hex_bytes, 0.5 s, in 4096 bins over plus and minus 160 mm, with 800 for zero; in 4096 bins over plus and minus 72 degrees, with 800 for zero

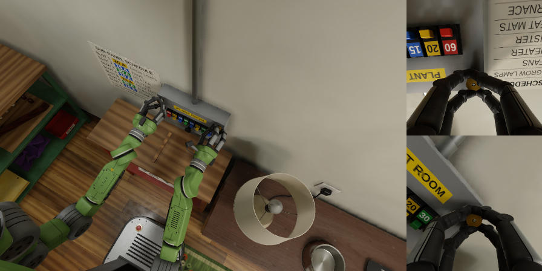R 92 808 366, 46 0 89, 55 -78 -29, 0, tips 19 -8 146, 18 0 143, -18 8 147, -18 1 143. L -141 808 482, 45 0 89, -89 -9 45, 0, tips 20 -3 142, 18 -9 148, -18 -1 143, -18 5 147. Base. Camera 1972, 4 92 39, 100 -4 0

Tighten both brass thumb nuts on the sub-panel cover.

8037FC80880D801E7DFFB8008008008008008008008008008008008008027F87FB8077FBE89FFF8008008008008067F0800800800800800800800800800
